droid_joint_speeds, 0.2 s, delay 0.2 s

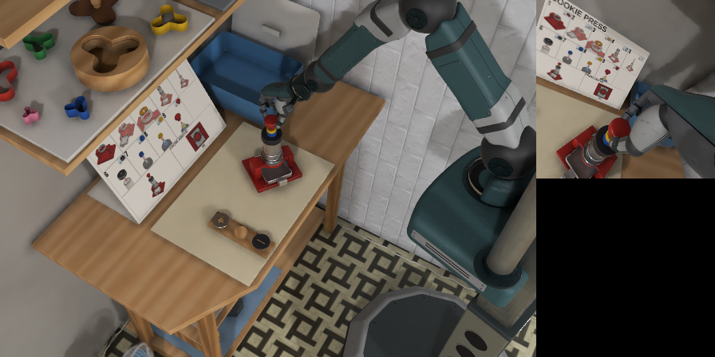R joints -11 37 113 -9 16, 610 132 229, 1 17 -99, 100 -3 0, 20, tips 15 21 124, 16 69 125, 7 44 63. Torso joints 791. Base. Camera -164 872 1426, 43 -40 -81, -69 -72 -1

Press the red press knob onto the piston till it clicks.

[0.00, 0.08, -0.04, -0.04, 0.00, 0.96, 0.006, 0.039, -0.030, 0.010, -0.038, -0.035, 0.000, 0.000, -0.007, -0.001, 0.000, 0.000, 0.00]
